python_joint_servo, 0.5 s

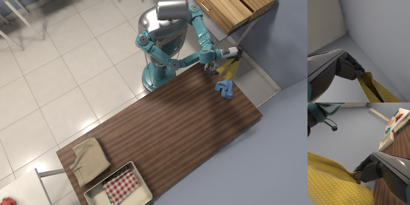R joints 68 -21 -80 66 133 107 -2, 566 102 367, 95 19 23, 20 -98 0, 0, tips 13 41 125, 21 50 125, 5 49 126. L joints 98 -16 -42 53 -56 -115 47, 595 147 581, 34 75 -58, -24 -52 -82, 0, tips 13 -42 124, 21 -48 125, 4 -51 125. Torso joints 306. Base. Camera 783 -613 1487, -24 16 -96, 55 83 0
right.servo_j([1.182, -0.367, -1.404, 1.147, 2.328, 1.873, -0.032])
right.gripper.move(0.000)
right.move_thumb(0.013, 0.041, 0.125)
right.move_index(0.021, 0.050, 0.125)
right.move_middle(0.005, 0.049, 0.126)
left.servo_j([1.719, -0.283, -0.733, 0.923, -0.982, -2.014, 0.821])
left.gripper.move(0.000)
left.move_thumb(0.013, -0.042, 0.124)
left.move_index(0.021, -0.048, 0.125)
left.move_middle(0.004, -0.051, 0.125)
torso.move(0.306)
base.move(0.000, 0.000, 0.000)

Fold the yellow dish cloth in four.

right.move_thumb(0.019, 0.075, 0.108)
right.move_index(0.018, 0.027, 0.114)
right.move_middle(0.005, 0.037, 0.119)
left.servo_j([1.720, -0.284, -0.733, 0.921, -0.982, -2.015, 0.821])
left.move_thumb(0.020, -0.074, 0.107)
left.move_index(0.018, -0.027, 0.114)
left.move_middle(0.005, -0.040, 0.119)
